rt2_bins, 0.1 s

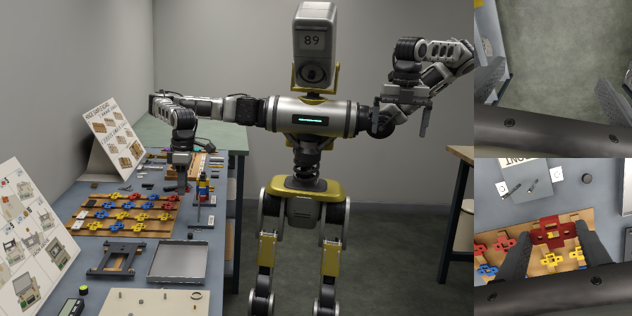R 350 -353 128, 1 0 -100, 98 21 1, 54. L 326 238 351, 0 0 -100, 0 100 0, 110. Base. Camera 1494 40 595, -94 -19 -29, -21 98 4

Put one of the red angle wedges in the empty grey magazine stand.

0 118 137 126 128 128 128 153 128 128 128 128 128 128 0 128 128 128
